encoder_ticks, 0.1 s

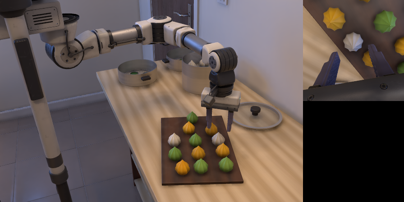R joints -6 91 91 99 89 89 44, 618 -358 80, 0 0 -100, -68 73 0, 52. Torso joints 663. Base. Camera 94 -1033 644, 35 80 -48, 90 -43 -6
1978,3084,3083,3177,3062,3060,2546,52,663,0,0,2048

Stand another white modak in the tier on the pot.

1981,3081,3082,3174,3061,3057,2552,52,663,0,0,2048
